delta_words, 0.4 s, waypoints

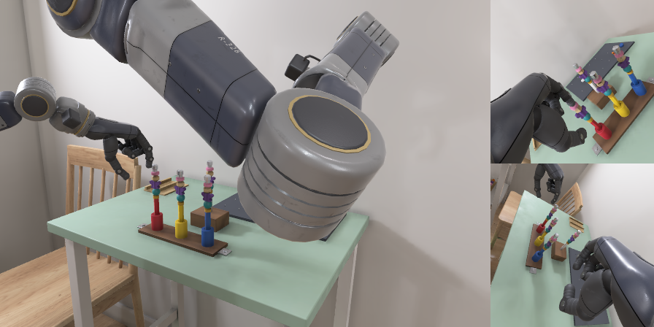R 60 149 626, -11 98 14, -63 -17 75, 14, tips 17 27 106, 17 67 108, 6 44 74, -10 40 66, -21 39 59. L -236 221 766, 28 94 20, -77 34 -54, 25, tips 15 -19 124, 16 -73 125, 7 -44 74, -10 -40 66, -22 -39 59. Base. Camera 391, 1 26 97, 100 -2 0

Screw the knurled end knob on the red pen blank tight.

R right 1 open 1t500500500i500500500m500500500r500500500l500500500 L right 1 up 16 near 1 tipaway 0 open 1t500500500i499499500m500500500r500500500l500500500
